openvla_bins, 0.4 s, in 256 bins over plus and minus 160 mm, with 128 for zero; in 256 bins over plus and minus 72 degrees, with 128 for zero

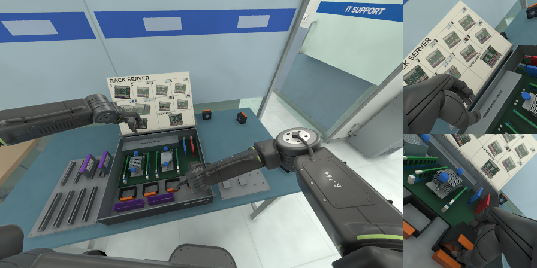R -35 193 620, 2 68 74, -17 -72 67, 31, tips 12 15 104, 19 59 104, 6 59 103, -8 28 56, -18 34 44. L -289 -24 605, 0 69 72, -8 72 -69, 18, tips 13 -24 104, 20 -54 105, 6 -55 105, -8 -34 56, -18 -33 50. Base. Camera 634, 0 -70 -72

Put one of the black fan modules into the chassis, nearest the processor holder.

127 124 124 128 128 127 52 128 128 128 128 128 128 128 128 128 128 128 128 128 128 128 128 128 128 128 128 128 56 128 128 128 128 128 128 128 128 128 128 128 128 128 128 128 128 128 128
